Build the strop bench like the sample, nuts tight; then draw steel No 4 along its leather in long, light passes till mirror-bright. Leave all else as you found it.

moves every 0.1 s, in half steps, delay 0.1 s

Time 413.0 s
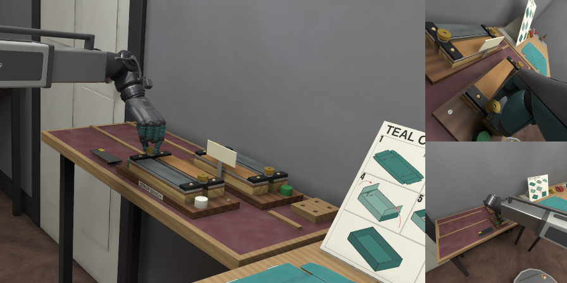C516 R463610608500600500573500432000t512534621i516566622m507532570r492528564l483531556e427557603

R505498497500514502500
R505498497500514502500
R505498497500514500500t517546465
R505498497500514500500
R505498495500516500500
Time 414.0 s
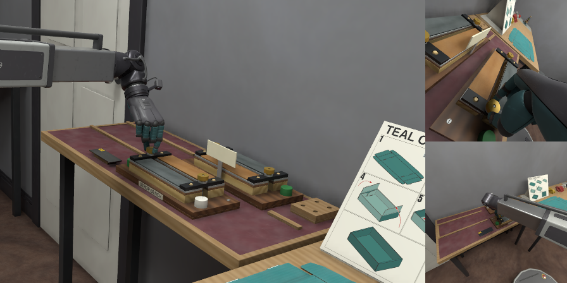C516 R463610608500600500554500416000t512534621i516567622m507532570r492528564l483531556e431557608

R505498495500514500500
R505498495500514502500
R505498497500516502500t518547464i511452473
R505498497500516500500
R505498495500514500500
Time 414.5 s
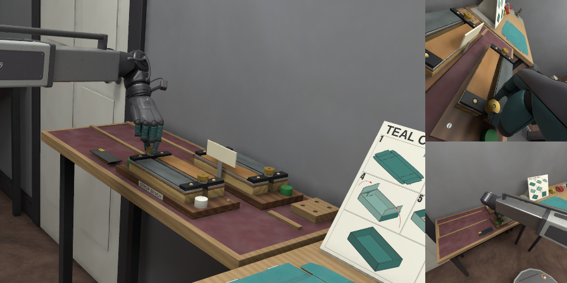C516 R463610608500600500545500410001t512534621i516567622m507532570r492528564l483531556e434557610

R505498495500514500500
R505498497500516500500
R505498497500516500500
R505498495500516500500
R507498496500516500500
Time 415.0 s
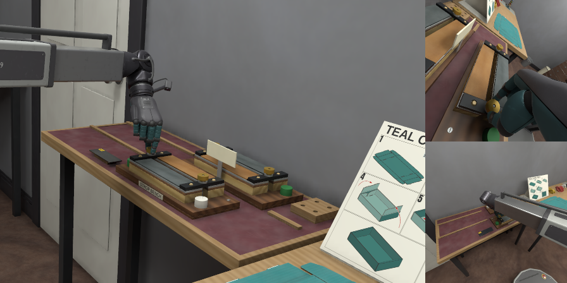C516 R463610608500600500535500406001t513534621i516567622m507532570r492528564l483531556e436557612

R507498496500518500500
R505498495500526500500
R505498495500532500500
R505498495500524500500
hold
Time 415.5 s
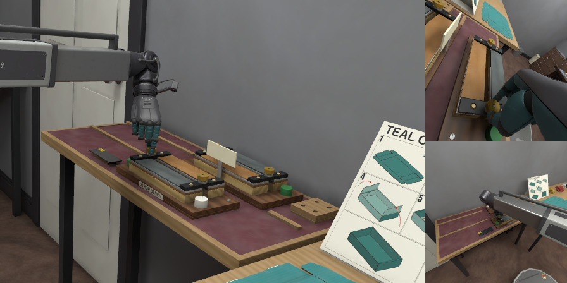C516 R463610608500600500517500401001t512534621i516567622m507532570r492528564l483531556e441557614

hold
R502500499500500500500
hold
hold
hold
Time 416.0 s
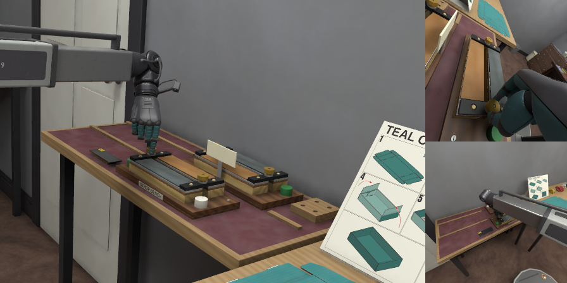C516 R463610608500600500517500401001t512534621i516567622m507532570r492528564l483531556e440557614

R502500499500500500500
hold
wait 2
R502500499500500500500
hold
hold
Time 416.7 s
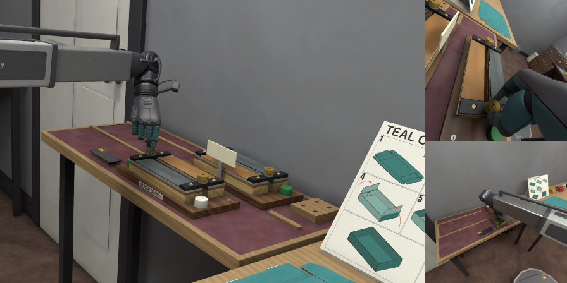C516 R463610609501600500519500402001t513534621i516567622m507532570r492528564l483531556e440557614

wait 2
Rt512530485i505470490r500500499
Rt501503499i500497499r500500499l500500501
Rt500499500i500501500r499500500l500500499
Ri501501500r499500500l501500500
Rt502500499i501501500r500500499l501500500
Ri500501500r501500500
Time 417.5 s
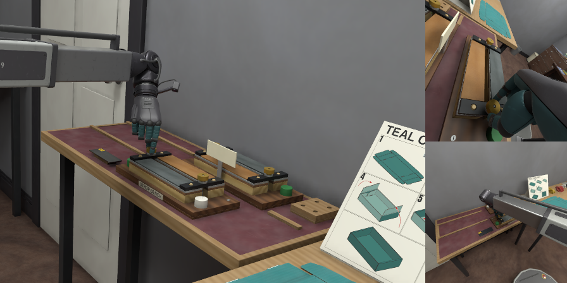C516 R463610608501600500518500402005t511531621i516569622m507532570r492528564l483531556e440557615

R502498499500502500500t502499499i500502500
R503498497500506502500
R503488495501508502500t503497501i499504500m500502513r499502510l499500510
R503470497t502497502i499499501m500504517r498503514l499502515
R498460501500492500500t502489501i499503500m500502510r499502508l499501510
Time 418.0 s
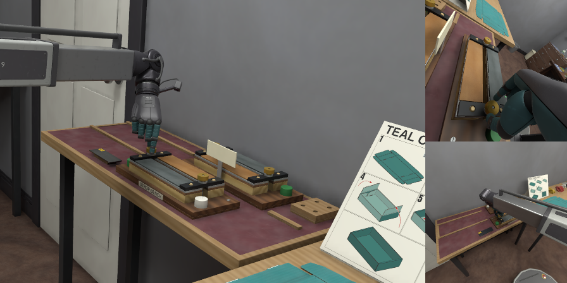C516 R463607608500600500514500401011t514528621i515573623m507534580r492530573l483531564e441554614

R485462509500472500500t501488500i500506500m500501503r499501503
R475476516500454500500t500490500m499501503r500501502l500501502
R468492521499442498500
R465502524499436498500l500501502
R464508522500434500500m500501501l500500502
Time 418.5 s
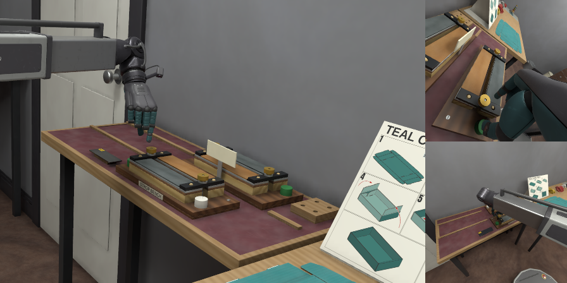C516 R456602613501600499554499416026t515516622i515579623m506536587r491532578l482532569e425550613

R465512522500434500500
R465514524500436500500
R463516524500436500500
R464516522502434499500
R465514522502434499500
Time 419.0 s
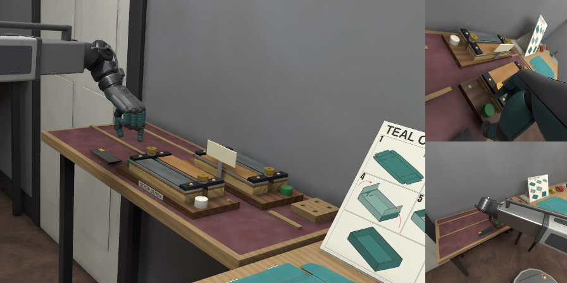C516 R446606619501600499593499463027t515516622i515579623m506536587r491532579l482532570e408553604

R465514524502436500500
R465516524502436500500
R464516522502434500500
R465514522502436500500
R468514521502440500500
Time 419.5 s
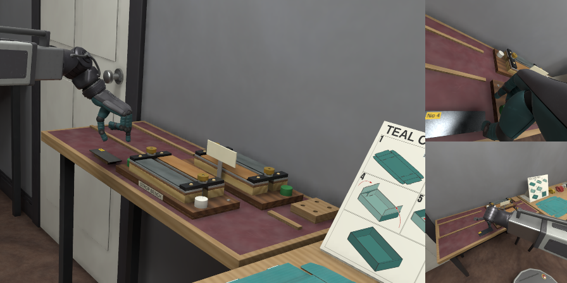C516 R436609626502600500597498523027t515516622i515579623m506537587r491532579l482532570e399557593

R470514519502444500500
R475512516502452500500
R482508514502464500500
R489506510502474500500
R495504505502484500500
